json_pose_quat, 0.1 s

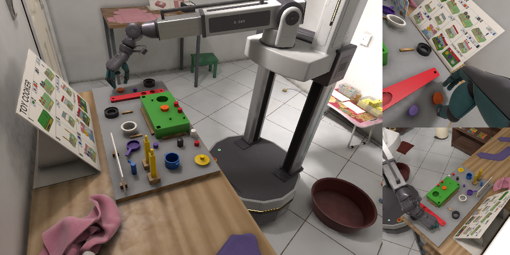R 700 -310 901, 0 0 -100, 99 12 0, 43, tips 15 18 122, 24 77 123, 6 76 123, -8 31 78, -18 32 70. Base. Camera 1079 712 1473, -49 -62 -61, -81 59 4
{"arm": {"position": [0.700, -0.310, 0.901], "rotation": [0.001, 0.663, 0.749, 0.001], "gripper": 0.043, "thumb": [0.015, 0.018, 0.122], "index": [0.024, 0.077, 0.123], "middle": [0.006, 0.076, 0.123], "ring": [-0.008, 0.031, 0.078], "little": [-0.018, 0.032, 0.070]}, "base": [0.000, 0.000, 0.000]}

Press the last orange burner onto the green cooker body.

{"arm": {"index": [0.023, 0.077, 0.123], "ring": [-0.009, 0.031, 0.077], "little": [-0.018, 0.033, 0.071]}}
